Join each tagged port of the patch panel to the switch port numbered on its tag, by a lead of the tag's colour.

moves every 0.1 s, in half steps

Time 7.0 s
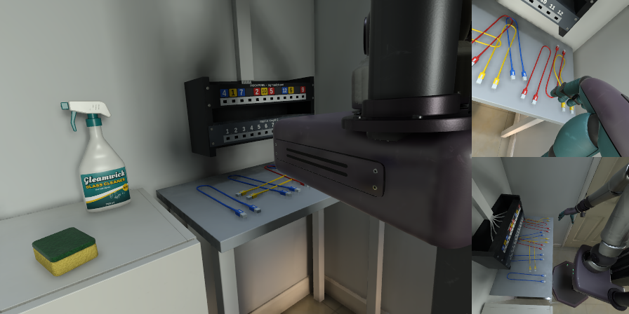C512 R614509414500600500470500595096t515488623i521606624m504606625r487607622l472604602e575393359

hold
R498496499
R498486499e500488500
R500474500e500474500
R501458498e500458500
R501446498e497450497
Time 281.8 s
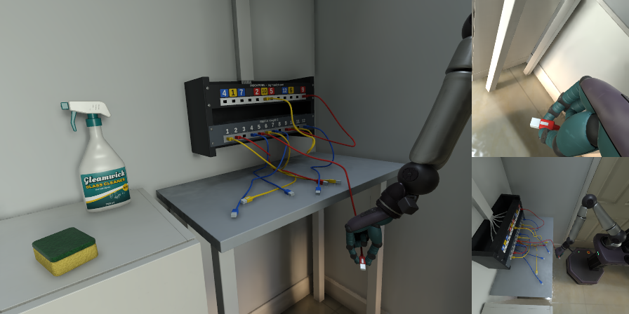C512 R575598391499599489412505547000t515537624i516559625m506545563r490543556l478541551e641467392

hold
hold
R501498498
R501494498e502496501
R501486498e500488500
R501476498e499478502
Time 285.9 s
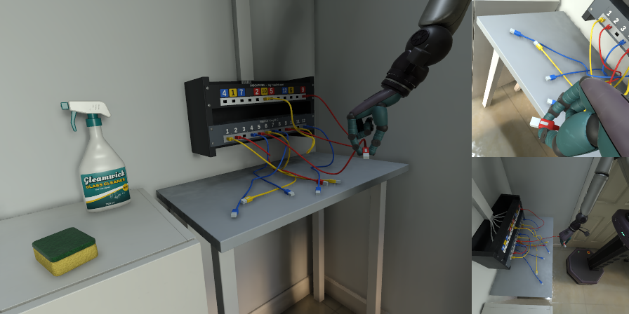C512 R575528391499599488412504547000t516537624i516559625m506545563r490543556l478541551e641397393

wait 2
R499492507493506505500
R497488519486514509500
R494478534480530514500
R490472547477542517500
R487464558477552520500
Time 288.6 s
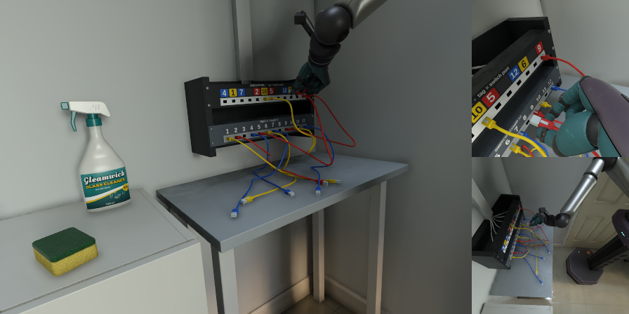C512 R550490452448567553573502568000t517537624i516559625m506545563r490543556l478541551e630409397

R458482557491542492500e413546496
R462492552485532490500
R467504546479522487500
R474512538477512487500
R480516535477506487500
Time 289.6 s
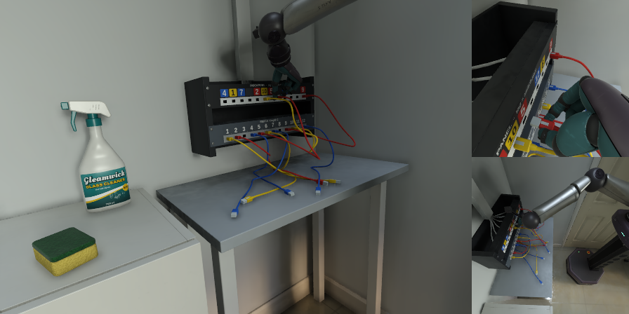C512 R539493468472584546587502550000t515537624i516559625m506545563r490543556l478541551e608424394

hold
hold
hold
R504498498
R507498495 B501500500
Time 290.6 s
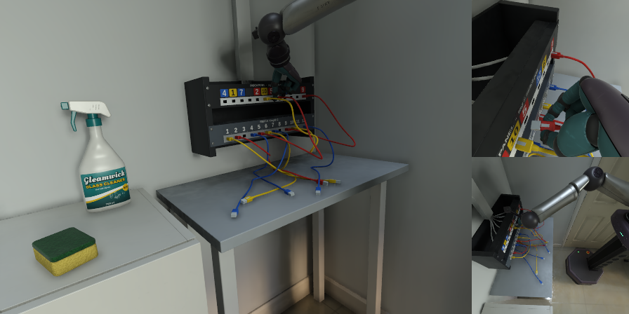C512 R539493468472585545587502550000t512537624i517558625m506545563r490543556l478541551e608423397

R519496482500500500500t508531485 B508501500
R519498479 B510501500
R521498479 B511502500
R523500477 B512502500
R524498473 B513502500
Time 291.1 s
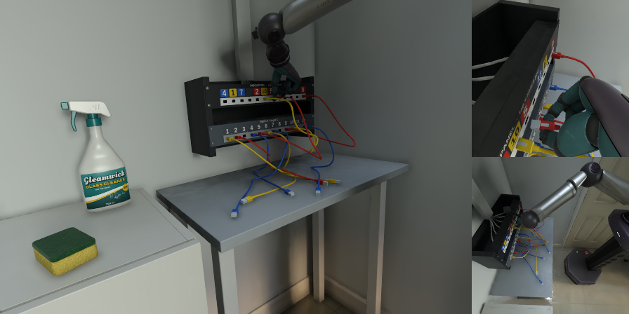C512 R539493468472585545587502550000t513537624i517558625m506545563r490543556l478541551e608420402

R526496470 B514501500
R528498471 B514502500
R528498468t508531485 B514502500
R529498467 B515502500
R530498465 B516502500
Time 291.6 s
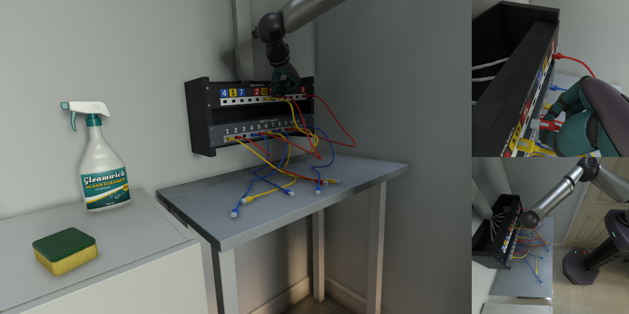C512 R539493468472585545587502550000t515537624i517558625m506545563r490543556l478541551e609415408

R532500467 B517502500
R532500467 B517502500
R532498464 B517502500
R532498464e527488503 B517503500
R532498464 B517503501
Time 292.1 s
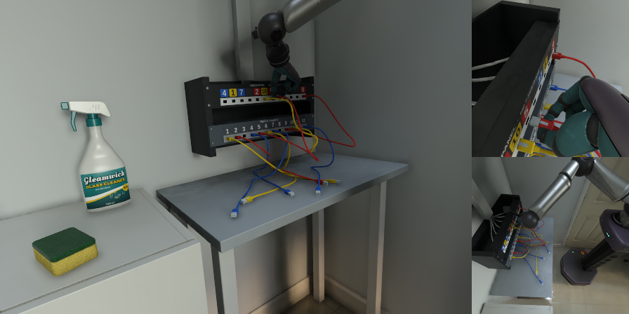C512 R539493468472585545587502550000t517537624i516559625m506545563r490543556l478541551e608411415

R532498464 B517502501
R532498464 B516502500
R532498464 B516502499
R532498464 B516502500
R530498465 B516502500
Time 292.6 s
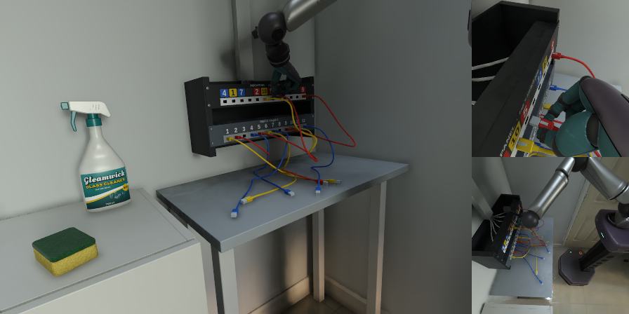C512 R539493468472585545587502550000t517537624i516559625m506545563r490543556l478541551e607408422

R529500467 B516502500
R529498470 B515502500
R526498470 B514502501
R526498470 B513502500
R525498471t502531485 B513502500
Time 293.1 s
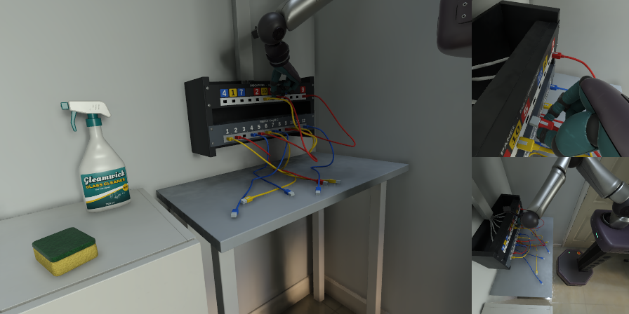C512 R539493468472585545587502550000t517537624i516559625m506545563r490543556l478541551e605405427

R525500474 B512502500
R523498477e516498500 B511502500
R520498477 B510501500
R519498479 B509501500
R516500482 B507501500
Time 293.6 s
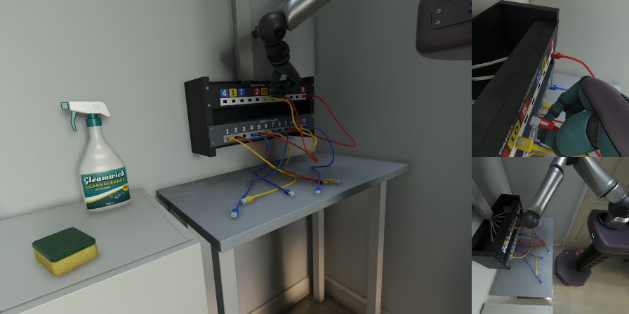C512 R539493468472585545587502550000t517537624i516559625m506545563r490543556l478541551e605404431

R513500485 B506501500
R512498486 B505501500
R509498489 B504500500
R508498491 B503500500
hold
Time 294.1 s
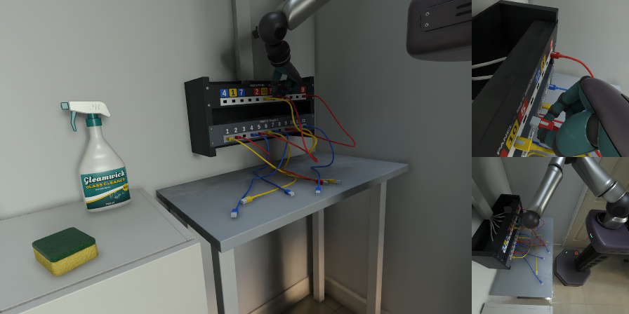C512 R539493467472585545587502550000t517537624i516559625m506545563r490543556l478541551e604403433

hold
hold
hold
hold
R502500501500496500500
R500502503500494500500
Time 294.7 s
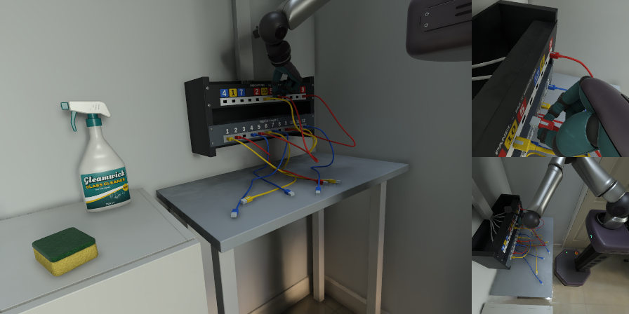C512 R539493467472585545586502550000t517537624i516559625m506545563r490543556l478541551e604403433

R500502506501492498500
R499502507501492498500
R499500507
R500500506500496500500
hold
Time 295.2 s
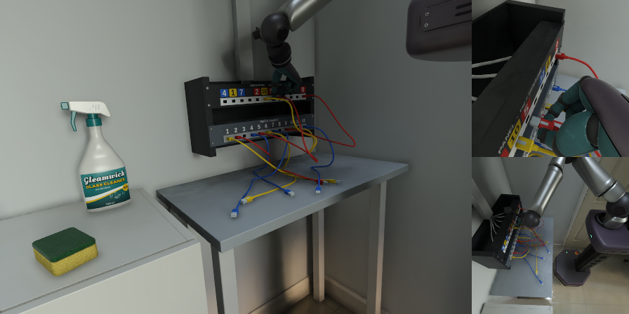C512 R539493468470585544584501554000t517537624i516559625m506545563r490543556l478541551e605402433

hold
hold
R499498502
R497498503
R498500506
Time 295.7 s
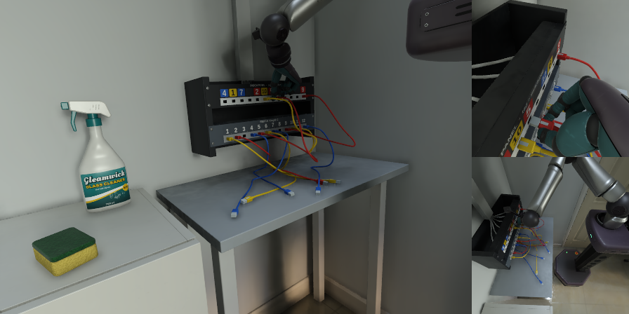C512 R538493469470585544584502555000t517537624i516559625m506545563r490543556l478541551e605403433

R498500506
R498500506
hold
R499498502
hold
hold
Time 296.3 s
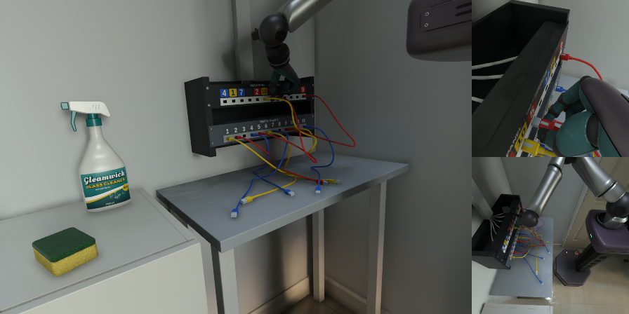C512 R538494470470585544584502555000t516537624i516559625m506545563r490543556l478541551e605403433

R498498506t502530486
R494496510t502528487i506470484
R491496513t502528488i505471485
R490496515t502521492i504478490
Rt502507498i502492498
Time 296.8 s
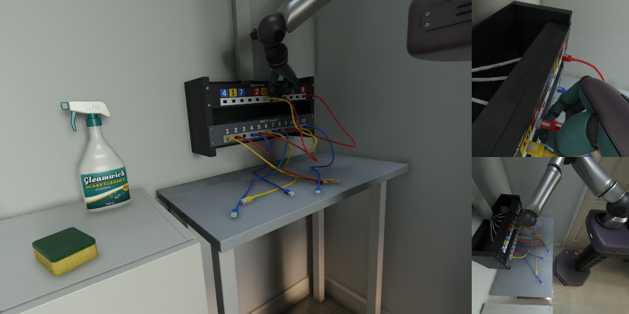C512 R537493472470585543584502554000t513537624i516559625m506545563r490543556l478541551e604403433

R496498505t502499500i500501500
R498498499t503496500i500502500
R502500494t503496500i500502499
hold
Ri500501500
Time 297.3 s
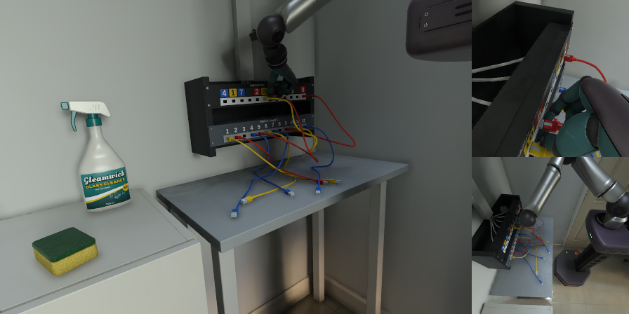C512 R537493472470585544584502555004t516534624i516563625m506545563r490543556l478541551e604403433

R506498490506502502500
R508500485510506506500t499497500
R510502482516508509500t499497501i500498500
R510504480519510509500t499497501
R510504480520512510500t499497501
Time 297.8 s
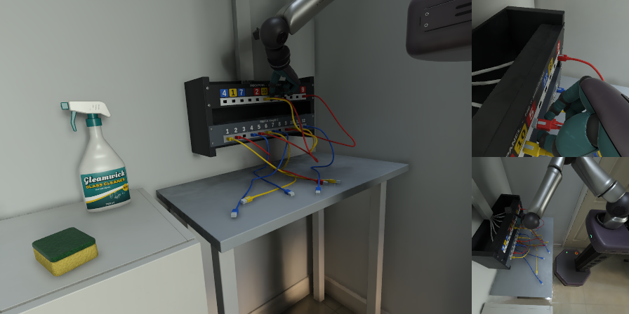C512 R538493470468580551586501552006t516533624i516563625m506545563r490543556l478541551e603403433

R511504478520512510500
R512502481519510509500t499500500
R512502484517508507500t500501500i500498500
R508500488512506505500t500499500i500499500m500499503r500498502l500499501
R505500494t500499500i499501500m500499504r500499504l500499503
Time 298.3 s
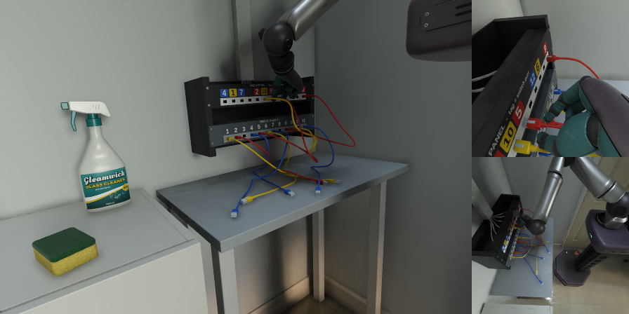C512 R540494467468571562589500546006t515532624i516561625m506545563r490543556l478541551e600405433

Rt500499500m500499508r500497505l501497504
Rm500500505r500499506l501499505
Rm500500503
Rt500505500i501495500m500500505r500500505l500500504
Rl500500503
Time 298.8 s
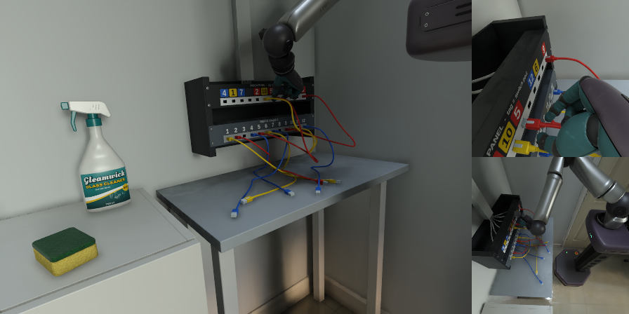C512 R540494467468571563589500545006t515531624i515562626m507544571r490540564l479539557e599405433

Rt500505500i501495500
Rt500505500i500495500
Rt500504500i500495500
Rt500504500i501494500
Rt500505498i501494498
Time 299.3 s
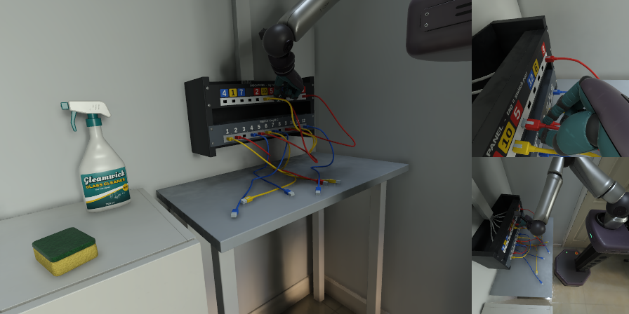C512 R540494467468571563589500545000t515537625i516556626m507544574r490540566l479539559e599405433

Rt501515495i503484494m500500497r500500498l500500498
Rt501519493i503481492r500500497l501500497
Rm500500497
R499498502t502518493i504480492m500500497r500500497l501501497
R495496506m500500497r500500497e500508503
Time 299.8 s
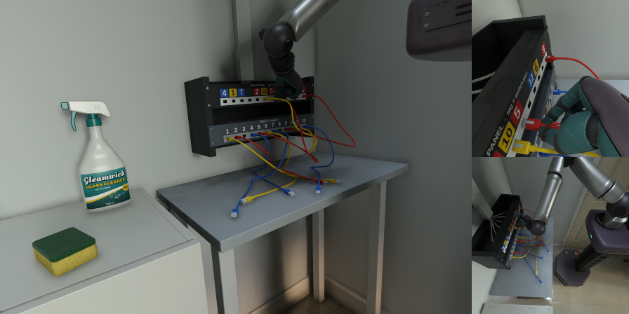C512 R540494467468571563589500545000t515539624i516555626m507544571r491540563l479539556e599405433

R489496512m500500497l500500498
R484494518t502521492i504477490m500500497r500500497l500500498
R480496523t503523490i505475488m500500497l500500498
R478496526t505525489i506471486m500500497r499500497l500501498
R476494527t506527488i506468484m500500497r499501498l500501498
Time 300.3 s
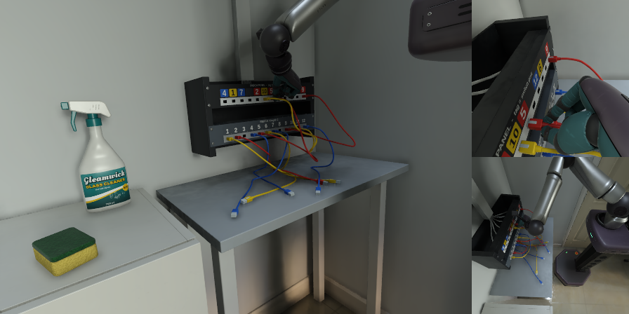C512 R538493469469571563590500545000t512542623i516556626m507544566r490540559l479540553e599406434

R476496524t506526488
R476496527m500501498r500501499l500501499
Rr500501499l500501499
R481498521t506522490i506470486r500501500
R491500513t505509496i503484493m500500503r500500503l500499501
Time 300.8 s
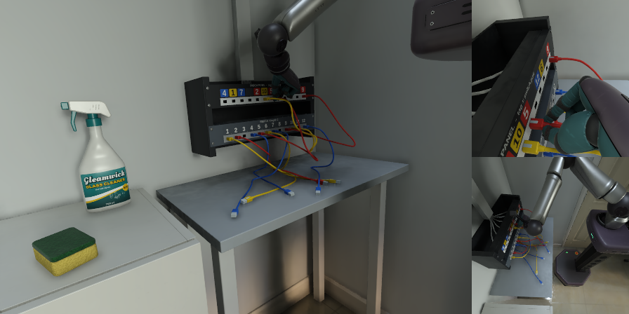C512 R538493469470572562590500544000t511543623i516557627m507545563r490541557l478542551e598407434

R499500504t504493501i501500498m500499506r500501505l501498506
R507502495t504488502i500505499m500499506r500499507l501498507
R511502491t504487502i500506499r500500504
R511500491t502488501i499506500m500500502l500499504
Rt500495500m499500502r500500502l500500502
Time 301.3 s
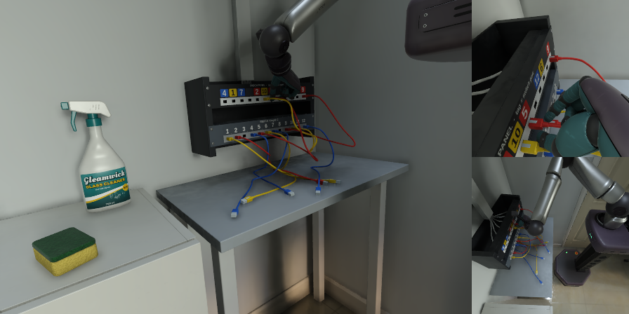C512 R538494469468571563589500545007t516532624i516563625m507544570r490541564l479539558e599406434

Ri499500500l500500501
Ri500499500m500500502
Rm500500502r500499501
Rt499499500m500500502
Rm500500502
